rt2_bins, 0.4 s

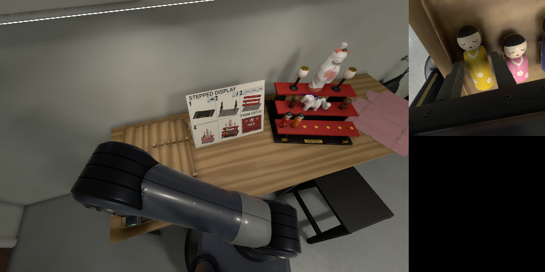R 92 443 38, 0 0 -100, 94 34 0, 42. Base. Head 6 57. Camera 9 163 825, 54 6 -84, 10 -99 0

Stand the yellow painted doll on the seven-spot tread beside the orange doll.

0 128 128 118 128 128 128 157 128 128 128 128 128
